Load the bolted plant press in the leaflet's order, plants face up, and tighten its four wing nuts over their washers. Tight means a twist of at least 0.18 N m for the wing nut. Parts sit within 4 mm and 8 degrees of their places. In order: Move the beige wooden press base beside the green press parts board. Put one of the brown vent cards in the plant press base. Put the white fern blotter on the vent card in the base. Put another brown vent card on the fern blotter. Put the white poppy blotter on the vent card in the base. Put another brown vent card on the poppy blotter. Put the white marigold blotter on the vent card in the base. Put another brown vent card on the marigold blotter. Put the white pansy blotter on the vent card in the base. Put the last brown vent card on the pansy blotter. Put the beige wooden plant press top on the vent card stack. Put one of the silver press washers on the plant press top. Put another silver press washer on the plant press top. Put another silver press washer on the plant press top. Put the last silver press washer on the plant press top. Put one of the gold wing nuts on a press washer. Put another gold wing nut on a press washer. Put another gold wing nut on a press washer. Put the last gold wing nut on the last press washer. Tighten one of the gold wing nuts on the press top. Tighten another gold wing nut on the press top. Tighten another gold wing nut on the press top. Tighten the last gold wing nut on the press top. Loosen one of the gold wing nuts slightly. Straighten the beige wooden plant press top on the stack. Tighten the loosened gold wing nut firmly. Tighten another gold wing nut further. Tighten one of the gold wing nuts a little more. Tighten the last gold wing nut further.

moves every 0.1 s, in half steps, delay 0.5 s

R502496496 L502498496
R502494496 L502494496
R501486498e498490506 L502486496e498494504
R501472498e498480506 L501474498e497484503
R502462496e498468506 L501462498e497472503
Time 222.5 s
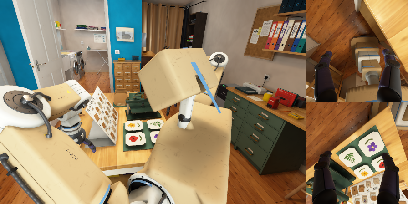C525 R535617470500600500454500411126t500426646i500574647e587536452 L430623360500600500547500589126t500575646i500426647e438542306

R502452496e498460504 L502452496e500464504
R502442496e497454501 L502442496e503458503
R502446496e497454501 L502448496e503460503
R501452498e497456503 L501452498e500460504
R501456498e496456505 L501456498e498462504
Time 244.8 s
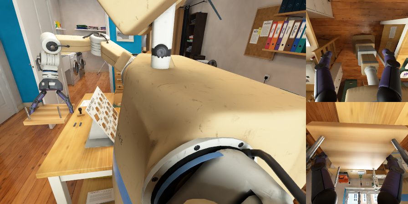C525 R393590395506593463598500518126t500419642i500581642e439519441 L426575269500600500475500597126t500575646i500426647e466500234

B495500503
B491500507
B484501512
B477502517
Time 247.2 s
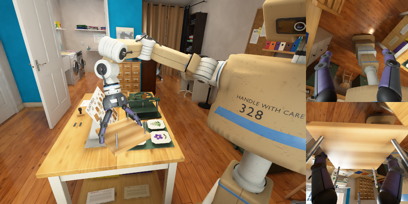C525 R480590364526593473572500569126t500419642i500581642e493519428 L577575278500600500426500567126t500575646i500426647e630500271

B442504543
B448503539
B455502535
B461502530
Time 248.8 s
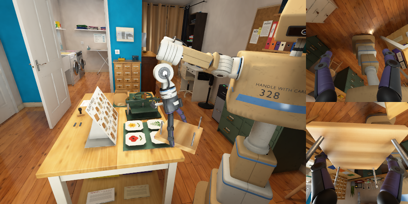C525 R527590369533593483545500589126t500419642i500581642e520519434 L648576320500600500408500539126t500575646i500426647e700500331

B477488503
B474486503
B471484503
B469483503
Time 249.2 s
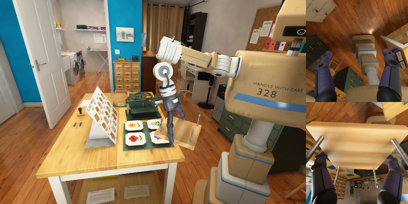C525 R528589375533593483545500589126t500419642i500581642e519519439 L648575325500600500408500538126t500575646i500426647e701499335

B467482503
B464480504
B461478504
B458477505
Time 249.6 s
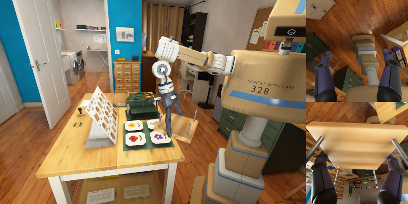C525 R527590386533593483544500590126t500419642i500581642e518519451 L648575338500600500407500537126t500575646i500426647e700500349

B455476505
B453475505
B451473505
B449472505
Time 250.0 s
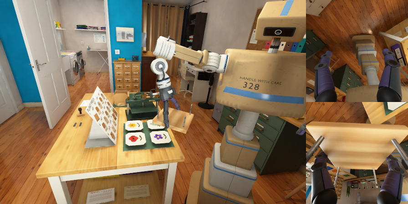C525 R525590401533593484543500590126t500419642i500581642e516519466 L646575354500600500407500537126t500575646i500426647e699500366

B448472505
B445470506
B444469506
B442468506
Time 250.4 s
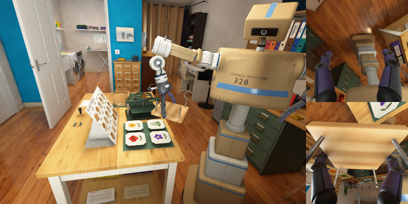C525 R524590418534593484542500591126t500419642i500581642e514519480 L646575373500600500406500535126t500575646i500426647e698500382

B440467507
B439466507
B437465507
B437466507
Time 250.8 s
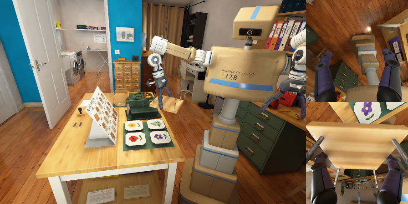C525 R521590441534593485541500591126t500419642i500581642e510519502 L644575397500600500406500534126t500575646i500426647e696500407

B436465507
B434464507
B434464507
B434464507
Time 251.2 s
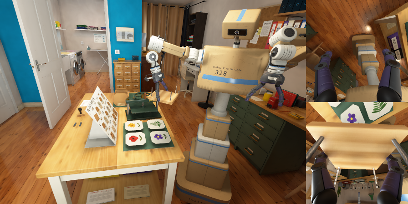C525 R517590469534593485539500592126t500419642i500581642e504519533 L641575428500600500405500532126t500575646i500426647e692500443

B433463507
B433463507
B433463507
B433463507
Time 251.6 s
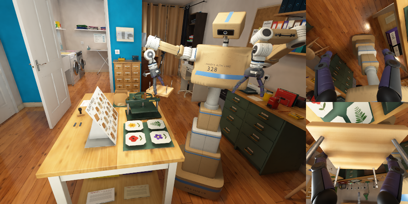C525 R513590497534593486537500593126t500419642i500581642e499519560 L637575458500600500405500530126t500575646i500426647e689500474

B433463507
B434463507
B434464507
B434464507
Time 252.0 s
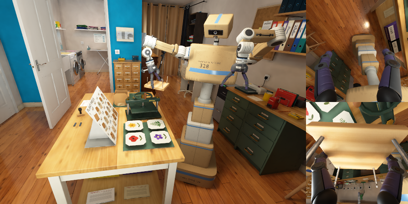C525 R508590524535593487535500594126t500419642i500581642e493519588 L633575488500600500404500528126t500575646i500426647e684500505

B437466507
B438466507
B439466507
B440466506
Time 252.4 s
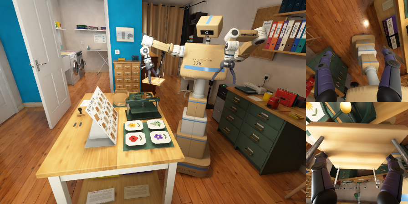C525 R503590548535593487533500594126t500419642i500581642e488519608 L629575515500600500404500526126t500575646i500426647e680500528

B441468506
B442468506
B444469506
B445470506
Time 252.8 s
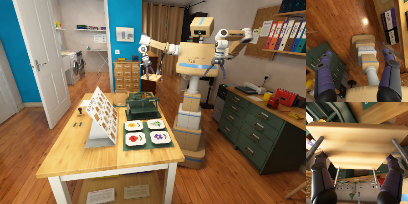C525 R498590575535593488532500595126t500419642i500581642e481519634 L624575544500600500403500524126t500575646i500426647e675500559

B448472506
B450473506
B453474505
B454475505
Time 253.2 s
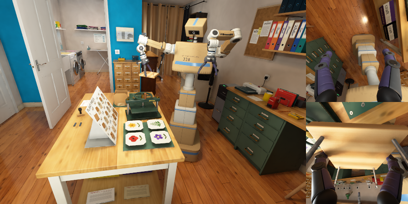C525 R491590602535593489530500595126t500419642i500581642e472519665 L618575573500600500403500522126t500575646i500426647e668500593

B457476504
B460478504
B463479504
B464480504
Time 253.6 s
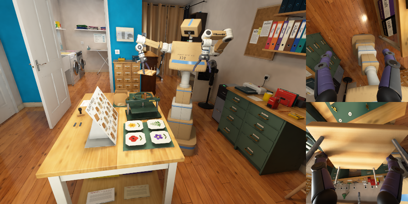C525 R486590623536593489528500596126t500419642i500581642e466519685 L613575596500600500402500521126t500575646i500426647e663500616

B467482504
B470484503
B473485503
B476487503
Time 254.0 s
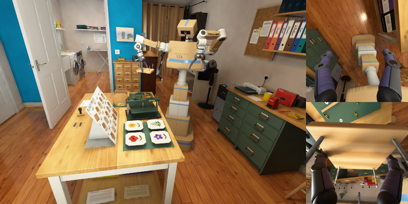C525 R481590638536593490527500596126t500419642i500581642e462519698 L609575613500600500402500520126t500575646i500426647e659500631

B479489502
B482490502
B485492502
B488493501
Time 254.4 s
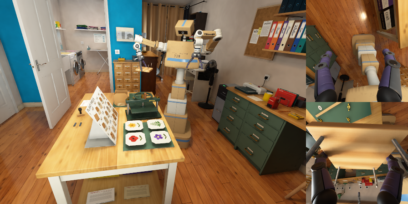C525 R477590653536593490526500597126t500419642i500581642e456519714 L605575629500600500402500519126t500575646i500426647e655500650

B491495501
B494497501
hold
hold
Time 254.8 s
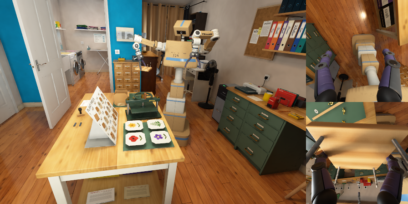C525 R476590659536593490526500597126t500419642i500581642e454519720 L604575636500600500402500518126t500575646i500426647e653500657

hold
hold
hold
hold
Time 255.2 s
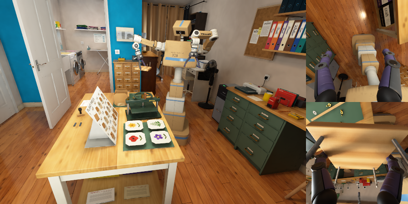C525 R474590663536593490525500597126t500419642i500581642e453519724 L603575640500600500402500518126t500575646i500426647e652500661

B500498501
B499493503
B498487506
B497481508
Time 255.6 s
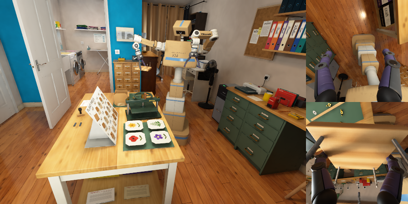C525 R475590663536593490525500597126t500419642i500581642e453519724 L603575640500600500402500518126t500575646i500426647e652500662

B496475510
B495470513
B494464516
B494460517
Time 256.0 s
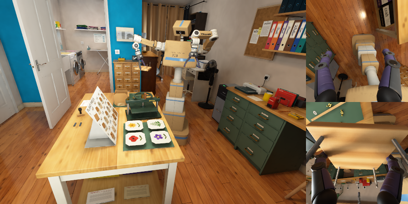C525 R473590662536593491524500597126t500419642i500581642e451519724 L602575641500600500401500517126t500575646i500426647e650500663

B493455519
B492450521
B492447523
B492444524
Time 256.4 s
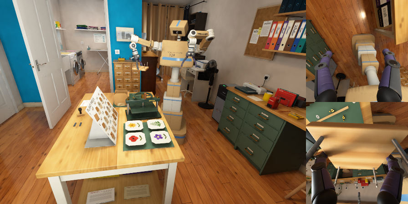C525 R466590663536593492522500598126t500419642i500581642e443519723 L595575645500600500401500514126t500575646i500426647e644500667

B491440526
B491438526
B491435528
B491434528
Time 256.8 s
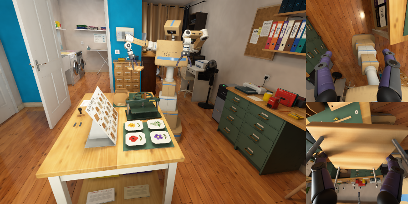C525 R450590662537593494515500599126t500419642i500581642e423519721 L580575652500600500400500508126t500575646i500426647e627500678

B491434528
B490434528
B490434528
B491435528
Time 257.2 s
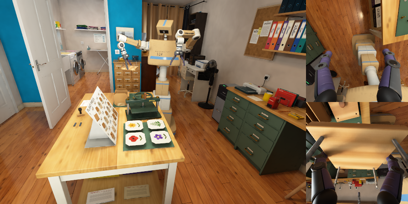C525 R433590659537593497508500600126t500419642i500581642e401519716 L563575659500600500400500500126t500575646i500426647e607500689

B491437527
B491438526
B491440525
B492444524
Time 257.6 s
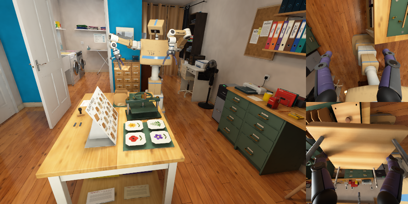C525 R416590656537593500501500600126t500419642i500581642e383519711 L546575665500600500400500493126t500575646i500426647e591500697

B492446523
B493452521
B494455519
B494459518
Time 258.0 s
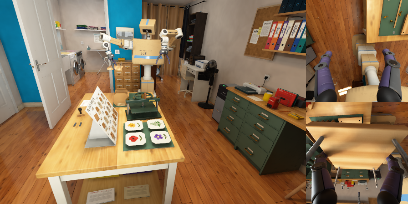C525 R396590650537593503492500600126t500419642i500581642e356519701 L525575670500600500401500485126t500575646i500426647e565500707

B494466515
B495470513
B496475510
B497481508
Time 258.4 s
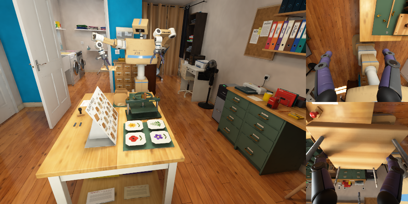C525 R384590645537593505487500599126t500419642i500581642e343519695 L511575672500600500402500479126t500575646i500426647e551500711

B498487506
B499493503
hold
hold
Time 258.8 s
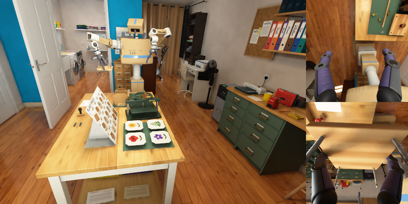C525 R375590641537593506483500599126t500419642i500581642e331519689 L501575674500600500403500475126t500575646i500426647e538500714

hold
hold
hold
R498514504
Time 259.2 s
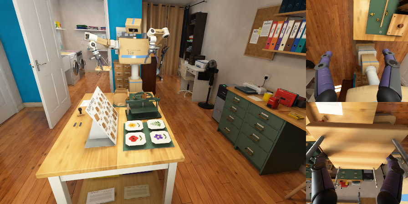C525 R372590640537593507481500598126t500419642i500581642e326519686 L497575674500600500403500474126t500575646i500426647e533500715

R498534504
R496562505
R496578505
R493592506
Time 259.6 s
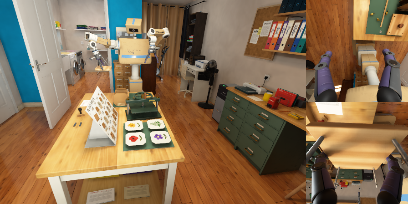C525 R372590640537593507481500598126t500419642i500581642e326519686 L497575674500600500403500474126t500575646i500426647e532500715

R494590504t500523507i500465509
R493592506
R495592507
R495592507
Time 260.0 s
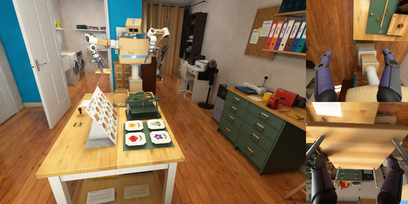C525 R371602640536593507481500598126t500419642i500581642e325524685 L498575674500600500403500474126t500575646i500426647e533500715

R494592504498502499500
R494590504
R496592505
R496592505
